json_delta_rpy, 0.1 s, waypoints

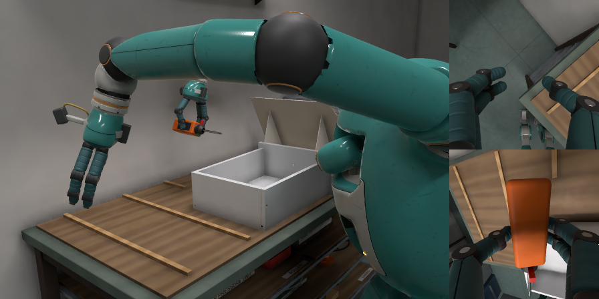R 488 -463 242, 25 20 -95, -74 -60 -32, 35, tips 0 -22 143, 12 31 147, -12 30 148. L 652 151 250, 34 0 -94, 0 -100 0, 50, tips 0 34 145, 12 -33 146, -12 -33 147. Base. Camera 453 837 480, -6 -97 -24, -100 7 -3

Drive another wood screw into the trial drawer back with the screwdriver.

{"right": {"position": {"x": -1.6, "y": -0.3, "z": 0.3}, "rotation": {"roll": 0.0, "pitch": 0.1, "yaw": 0.2}, "grip": 0.17, "thumb": {"thumb_x": 0.0, "thumb_y": 29.7, "thumb_z": -14.3}, "index": {"index_x": 0.0, "index_y": -29.5, "index_z": -10.1}, "middle": {"middle_x": 0.0, "middle_y": -30.4, "middle_z": -11.2}}, "left": {"position": {"x": -1.2, "y": 0.8, "z": -0.2}, "rotation": {"roll": 0.2, "pitch": -0.2, "yaw": -0.5}, "thumb": {"thumb_x": 0.0, "thumb_y": -0.1, "thumb_z": 0.2}, "index": {"index_x": 0.0, "index_y": -0.1, "index_z": -0.1}, "middle": {"middle_x": 0.0, "middle_y": -0.3, "middle_z": -0.3}}, "base": {"forward": -24.0, "left": 7.7, "turn_left": -5.0}}
